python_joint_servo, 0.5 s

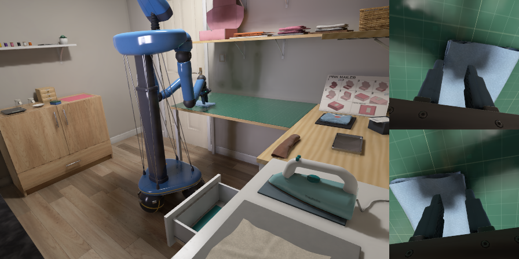R joints -18 2 120 -3 -113 -73, 443 -110 846, 17 0 -98, -98 0 -17, 34. L joints -21 3 119 -4 -113 -71, 443 95 846, 18 0 -98, 98 0 18, 33. Torso joints 624. Base. Camera -1195 -1413 1380, 70 62 -36, 65 -76 -6
right.servo_j([-0.315, 0.042, 2.092, -0.060, -1.967, -1.280])
right.gripper.move(0.034)
left.servo_j([-0.359, 0.055, 2.077, -0.069, -1.965, -1.247])
left.gripper.move(0.033)
torso.move(0.624)
base.move(0.000, 0.000, 0.000)

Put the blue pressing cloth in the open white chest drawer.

right.servo_j([-0.309, 0.014, 2.038, -0.051, -1.906, -1.278])
right.gripper.move(0.031)
left.servo_j([-0.353, 0.031, 2.021, -0.060, -1.902, -1.246])
